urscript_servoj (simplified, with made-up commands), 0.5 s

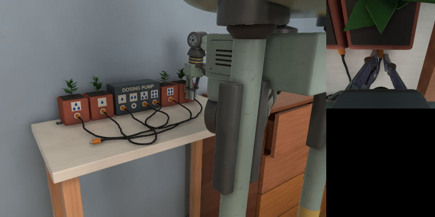R joints 75 100 -79 85 98 -95 12, 731 -292 46, 13 0 -99, 0 -100 0, 13. Torso joints 571. Base. Camera -136 432 315, 80 -52 -28, -55 -84 -1
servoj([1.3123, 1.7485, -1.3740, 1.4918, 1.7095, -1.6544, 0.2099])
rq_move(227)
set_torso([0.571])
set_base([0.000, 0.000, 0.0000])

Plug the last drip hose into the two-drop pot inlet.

servoj([1.2868, 1.7394, -1.3758, 1.4637, 1.6865, -1.6322, 0.2015])
rq_move(255)
set_base([0.000, 0.000, -0.0002])
